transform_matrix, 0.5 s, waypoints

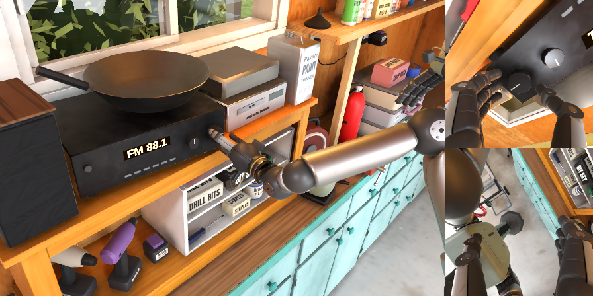R 332 38 223, 9 26 -96, 89 -46 -4, 126, tips 0 -75 145, 23 74 147, 0 74 147, -23 74 147. L 740 317 74, 99 -15 0, 10 71 70, 59, tips 0 39 145, 23 -38 146, 0 -38 147, -23 -38 146. Camera 134 930 614, 58 -60 -55, -70 -71 3
right matrix: 0.453 0.887 0.093 0.332 0.848 -0.461 0.262 0.038 0.276 -0.040 -0.960 0.223; gripper: 0.126; thumb: 0.000 -0.075 0.145; index: 0.023 0.074 0.147; middle: 0.000 0.074 0.147; ring: -0.023 0.074 0.147
left matrix: 0.103 0.104 0.989 0.740 0.691 0.708 -0.146 0.317 -0.715 0.699 0.001 0.074; gripper: 0.059; thumb: 0.000 0.039 0.145; index: 0.023 -0.038 0.146; middle: 0.000 -0.038 0.147; ring: -0.023 -0.038 0.146

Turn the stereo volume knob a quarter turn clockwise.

right matrix: 0.452 0.887 0.095 0.331 0.848 -0.460 0.263 0.038 0.277 -0.038 -0.960 0.223
left matrix: 0.105 0.106 0.989 0.655 0.690 0.708 -0.149 0.330 -0.716 0.698 0.002 0.074; gripper: 0.096; thumb: 0.000 0.060 0.145; index: 0.023 -0.057 0.147; middle: 0.000 -0.057 0.147; ring: -0.023 -0.058 0.146
